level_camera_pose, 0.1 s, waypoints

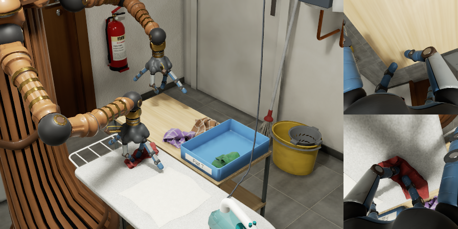R -184 1224 1680, -2 100 3, 60 -1 80, 16, tips 0 -18 179, 142 0 161, 0 18 179, -142 0 161. L -86 1145 2160, 0 100 0, -50 0 -87, 34, tips 0 27 179, 146 0 157, 0 -27 179, -146 0 158. Base. Camera 2124, -1 52 86, 100 2 0
R454806670498600503560499580016t500500500i500500500m500500500r500500500 L478786790500600500450500413034t500500500i500500500m500500500r500500500 B500500500

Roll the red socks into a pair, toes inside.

R454807670498600503560499580016t500496500i504500496m500495500r497500497 L478786790501600501451501413034
